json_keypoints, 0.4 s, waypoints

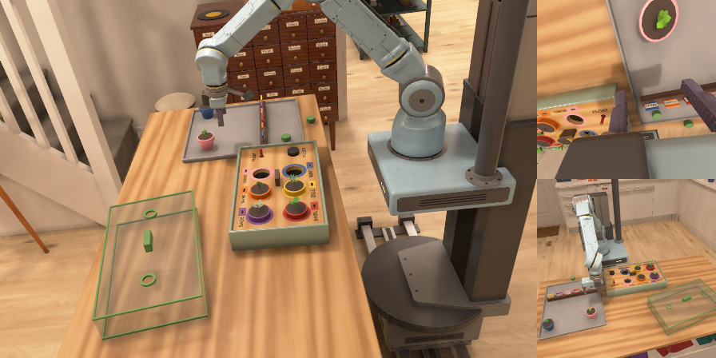R 619 -52 127, 5 0 -100, -3 -100 0, 68. Base. Camera 433 1175 760, 5 -82 -57, -99 2 -11
{"arm": {"points": [613.1, -52.5, 247.2, 620.8, -8.7, 127.5, 618.2, -96.3, 127.3]}, "base": [0.0, 0.0, 0.000]}

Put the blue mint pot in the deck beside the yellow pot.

{"arm": {"points": [657.0, -188.6, 231.3, 668.8, -145.1, 111.8, 665.9, -232.8, 111.8]}, "base": [0.0, 0.1, 0.000]}
